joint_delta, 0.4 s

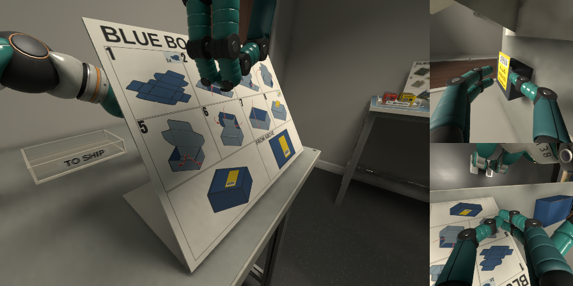R joints 79 86 -49 133 121 -75 -35, 298 -158 1065, -9 41 -91, -19 89 42, 0, tips 0 -5 144, 12 3 146, -12 5 146. L joints 75 14 -52 63 95 -36 -39, 568 -219 978, 21 -89 -40, -9 39 -92, 27, tips 0 23 146, 12 -21 147, -12 -21 147. Torso joints 478. Base. Head -38 24. Camera 181 -56 1066, 72 -56 -41, -61 -79 0

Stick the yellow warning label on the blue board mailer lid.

Rt500502499i500498500m500500499 L460353629285620490172499t500500500i500500500m500499500 B500500500 E500500
